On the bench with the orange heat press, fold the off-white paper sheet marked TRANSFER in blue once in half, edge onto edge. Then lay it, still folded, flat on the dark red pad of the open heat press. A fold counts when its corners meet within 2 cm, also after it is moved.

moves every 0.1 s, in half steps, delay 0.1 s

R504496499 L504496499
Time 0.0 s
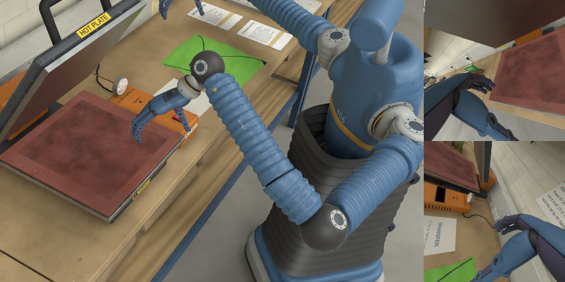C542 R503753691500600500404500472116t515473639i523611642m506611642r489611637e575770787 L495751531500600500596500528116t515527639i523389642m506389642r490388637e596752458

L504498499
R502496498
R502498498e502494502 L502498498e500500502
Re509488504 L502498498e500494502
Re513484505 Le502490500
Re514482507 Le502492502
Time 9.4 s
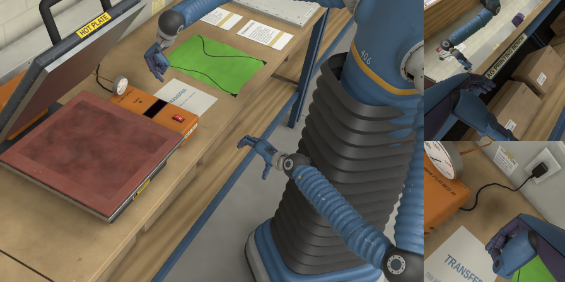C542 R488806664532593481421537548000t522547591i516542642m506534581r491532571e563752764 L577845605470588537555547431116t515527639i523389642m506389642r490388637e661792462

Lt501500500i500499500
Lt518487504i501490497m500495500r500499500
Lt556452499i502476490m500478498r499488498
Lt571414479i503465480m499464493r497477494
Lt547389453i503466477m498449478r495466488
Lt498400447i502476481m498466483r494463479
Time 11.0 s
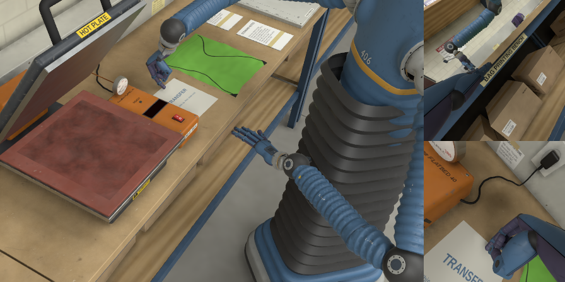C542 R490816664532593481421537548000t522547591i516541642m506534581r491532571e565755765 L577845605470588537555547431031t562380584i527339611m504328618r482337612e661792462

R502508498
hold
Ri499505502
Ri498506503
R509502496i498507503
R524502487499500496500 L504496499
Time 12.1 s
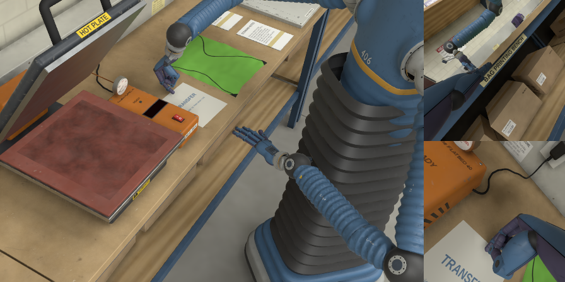C542 R501816658537590477423544547000t522547591i516540641m506534581r491532571e566757764 L578845605470588537555547431031t562380584i527339611m504328618r482337612e662792462

R547502472496500493500i497510505 L505496497
R549502471496500493500i497510504 L505496497
R549502471496500491500i497511504 L506496499
R549504471496500491500 L506496499
R549504471494500491500 L506496499
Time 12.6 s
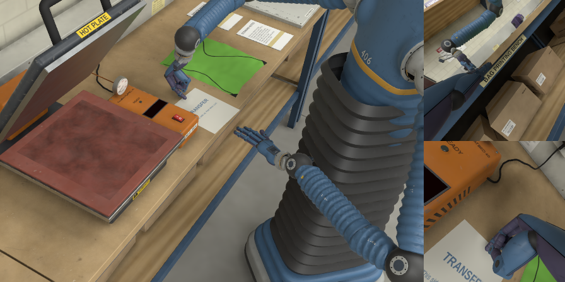C542 R512816651543586474426551545000t522547591i515541642m506534581r491532571e566759764 L579844605470588537555547431031t562380584i527339611m504328618r482337612e663792462

R544502475496498493500 L506496499
R529502484i498511504
R515502493500500498500
hold
hold
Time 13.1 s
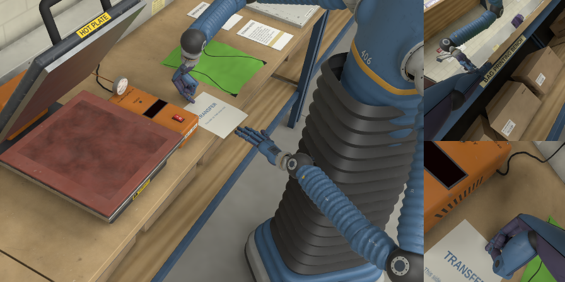C542 R518816648546584472428554543000t522547591i515542642m506534581r491532571e566760763 L579844605470588537555547431031t562380584i527339611m504328618r482337612e663792461

Ri498510503 L481500506512504510500
L462500514522506518500
L461490516524506517500
L466470515519504514500
L478450511510502508500
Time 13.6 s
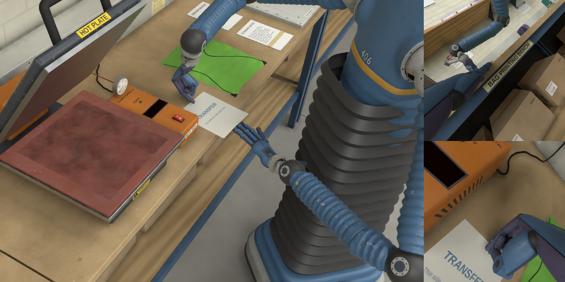C542 R518816648546584472428554543000t522547591i515542642m506534581r491532571e566760763 L572843608464579549547561437031t562380584i527339611m504328618r482337612e665796464

L488438509
L486432509498500500500
L480434512495500497500
L473440516491500494500
L463448520485500489500
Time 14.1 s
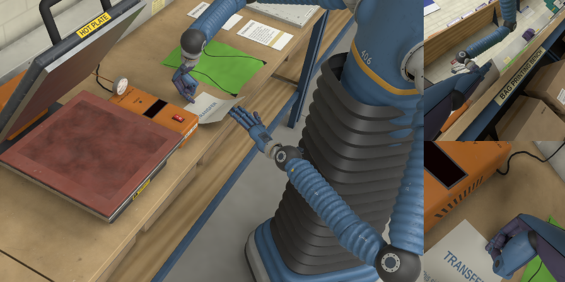C542 R518816648546584472428554543000t522547591i515542642m506534581r491532571e566760763 L565826612464579549547561436031t562380584i527339611m504328618r482337612e652791463

L456464525483500487500e377442507
L450482527481500486500e377444518
L452498526483500487500
L458506525488502490500
L465514520488500492500
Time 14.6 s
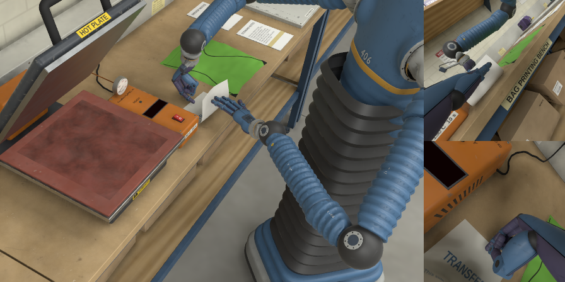C542 R518816648546584472428554543000t522547591i515542642m506534581r491532571e566760763 L553823619474589536553545428031t562380584i527339611m504328618r482337612e624779469

Ri497511504 L470516514488500490500
L486512509491500494500
L494502501
Ri497511505 L502498500500500500500
hold
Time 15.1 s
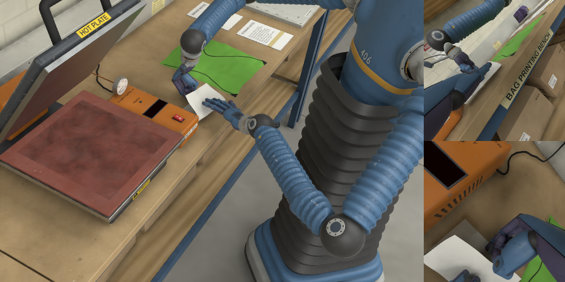C542 R518816648546584472428554543000t522547591i515542642m506534581r491532571e566760763 L549826621478593530555537425031t562380584i527339611m504328618r482337612e617777472

hold
R497494505500504500500 L504490497495500497500
R486484513500508500500 L504484497492500493500
R464480532500508500500i498511503 L504482497491500494500
R446482546i498508502 L501484496491500494500
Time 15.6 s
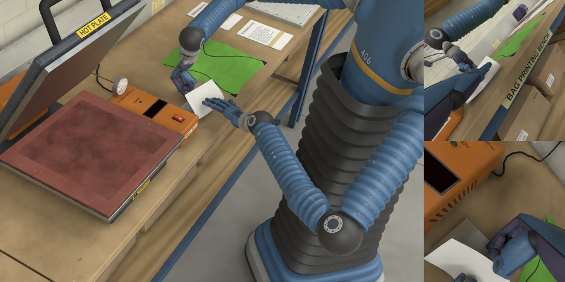C542 R514814651545584470430555546000t522547591i514550646m506534581r491532571e567758765 L549824620481595526556532424031t562380584i527339611m504328618r482337612e613773473

R437480552i500501500 L503484495490500492500
R443480549i501496499m500500499 L504484497490500492500
R465486530i501495498 L504488499
Ri501495498
R502496500i500495498 L504496497
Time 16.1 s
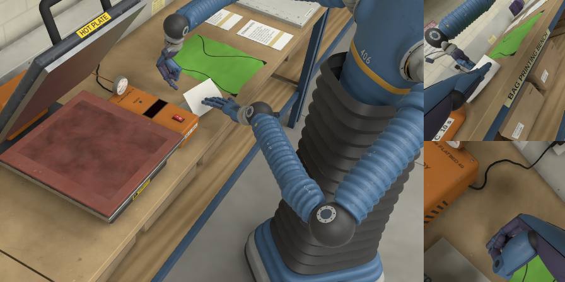C542 R502811661545584469430555546000t522547591i515547645m506534580r491532571e567754767 L550822619485597520557525422031t562380584i527339611m504328618r482337612e608767473

Ri501495498 L504496497500500500500
hold
hold
R493496504500502500500i500499499 L489496504498502498500
R485496507500506500500 L478492511498504498500
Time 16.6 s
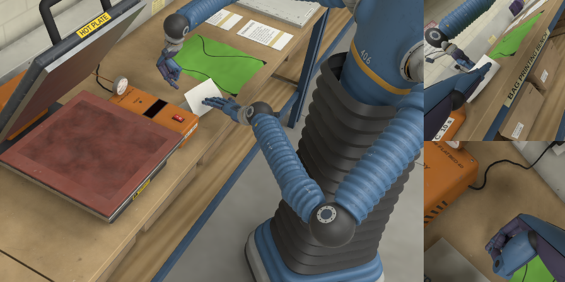C542 R501811661545584469431555547000t522547591i516543643m506534580r491532571e567754767 L549822620486597519557524421031t562380584i527339611m504328618r482337612e606766474

R482496510500506500500 L472490512498506498500
R483496508500506500500 L474490512498506498500e461468518
R493496504 L476492513498504498500
R500496500 L478496513498502498500
L481498514
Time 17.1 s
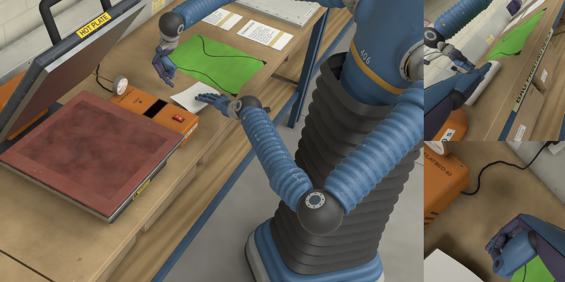C542 R498811663544584467433555550000t522547591i516542642m506534580r491532571e567754767 L543821623488598518554521419031t562380584i527339611m504328618r482337612e599761477

L484502512
L491508506
L498512500
L504508499
hold
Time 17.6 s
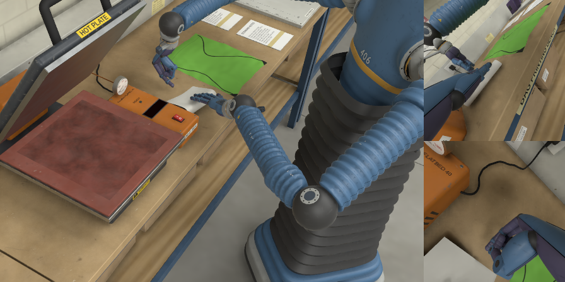C542 R498811663544584467433555550000t522547591i516542642m506534580r491532571e567754767 L539823625489598517554521418031t562380584i527339611m504328618r482337612e596761481

hold
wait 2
L502502500502500502500
L502506500505500503500
L502510500505500505500
L502508500505500505500
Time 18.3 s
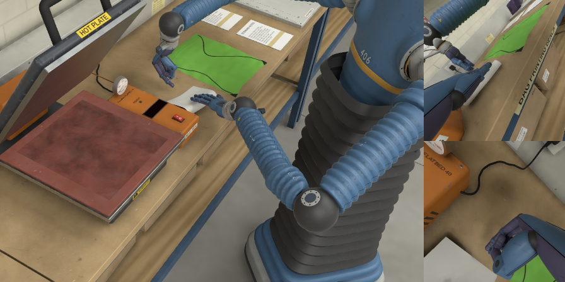C542 R498811663544584467433555550000t522547591i516542642m506534580r491532571e567754767 L539825625487597519554523419031t562380584i527339611m504328618r482337612e598764480

L502508500505500503500
L500508500505500503500
L500508500505500503500
L502508500505500503500
L502508500505500503500
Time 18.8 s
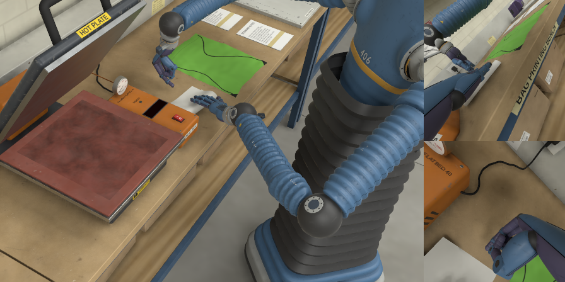C542 R498811663544584467433555550000t522547591i516542642m506534580r491532571e567754767 L539827626484596523553528420031t562380584i527339611m504328618r482337612e601768480

L502506500505500503500
L502502500
hold
hold
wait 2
L504490497498500498500
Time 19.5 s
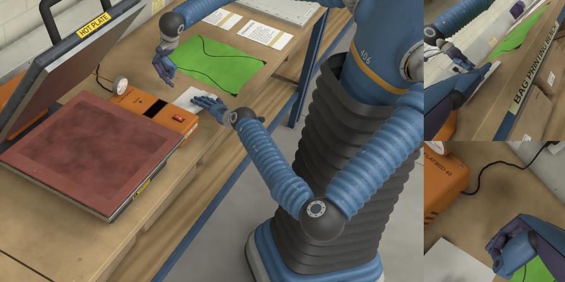C542 R498811663544584467433555550000t522547591i516542642m506534580r491532571e567754767 L539829626483595526552531421031t562380584i527339611m504328618r482337612e603771480

L505482497495500497500
L507476496493500497500
L507476494493500495500
L509476492493500495500e479466498
L512476491495500497500
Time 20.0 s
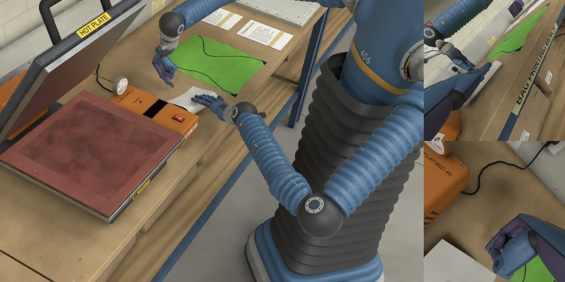C542 R498811663544584467433555550000t522547591i516542642m506534580r491532571e567754767 L540825625486597521553525419031t562380584i527339611m504328618r482337612e599764479

L514478489495500497500
L518484486
L519488486
L521494485502500502500
L523498485
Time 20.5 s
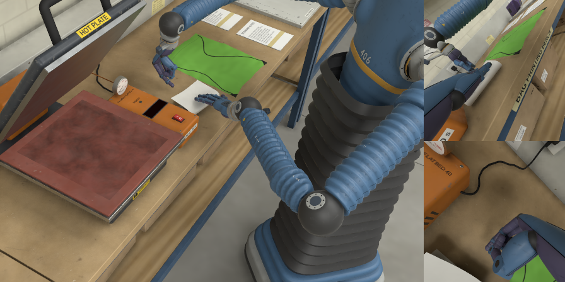C542 R498811663544584467433555550000t522547591i516542642m506534580r491532571e567754767 L543821622488598518554522419031t562380584i527339611m504328618r482337612e600761477

L523498485502500502500
L514498491
hold
hold
L502496500
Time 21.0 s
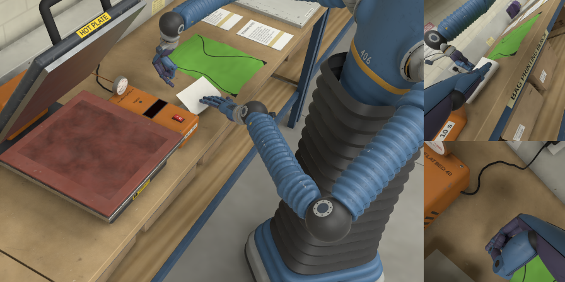C542 R498811663544584467433555550000t522547591i516542642m506534580r491532571e567754767 L547821620487597520554524419031t562380584i527339611m504328618r482337612e604763474

hold
hold
hold
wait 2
L504506497505500503500
L507516496507500505500
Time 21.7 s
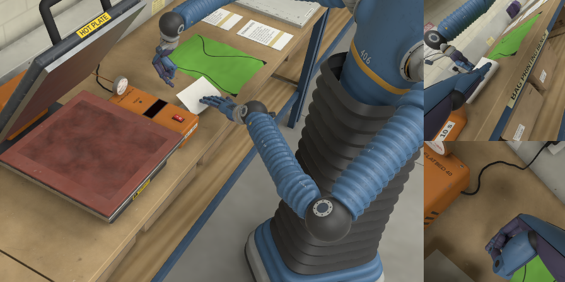C542 R498811663544584467433555550000t522547591i516542642m506534580r491532571e567754767 L547821620486597520554524419031t562380584i527339611m504328618r482337612e604763474

L509522496507500505500
L507520496508500507500
L505518497508500507500
L505518497507500505500
L504518499507500503500
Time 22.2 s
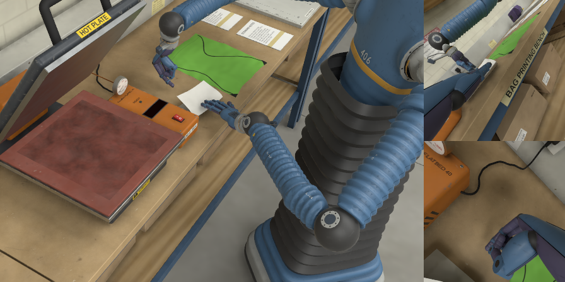C542 R498811663544584467433555550000t522547591i516542642m506534580r491532571e567754767 L548827619482595527552532421031t562380584i527339611m504328618r482337612e611770472

L504518499505500503500
L504516499
L504514497502500502500
L504512497
L504512497
